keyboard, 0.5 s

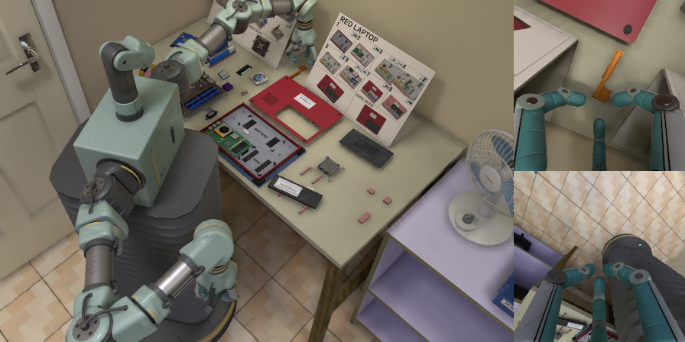R -75 1146 521, 0 100 0, -79 0 61, 13, tips 0 -15 146, 13 7 146, -13 7 147. L 201 1297 1550, 7 99 -9, -99 6 -13, 42, tips 0 29 132, 26 -15 133, -25 -15 132. Base. Camera 2136, 1 79 61, 100 -1 0

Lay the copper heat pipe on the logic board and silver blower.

L> a2 f29 q4 x1
